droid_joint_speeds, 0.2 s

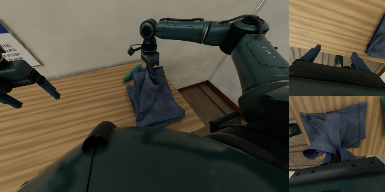R joints 96 40 -97 90 99 -92 -42, 484 -197 1053, -11 -1 -99, 99 4 -11, 19. L joints 119 57 -105 116 108 -92 56, 393 239 1142, 0 0 -100, -2 -100 0, 100. Torso joints 475. Base. Head -20 52. Camera 100 -26 1395, 58 -21 -79, -34 -94 0

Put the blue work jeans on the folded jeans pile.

[-0.15, -0.29, -0.16, -0.62, 0.04, 0.13, -0.36, 0.90, 0.02, 0.00, 0.01, 0.00, 0.02, -0.02, 0.00, 0.10, -0.007, 0.000, 0.000, 0.00, 0.00, 0.00]
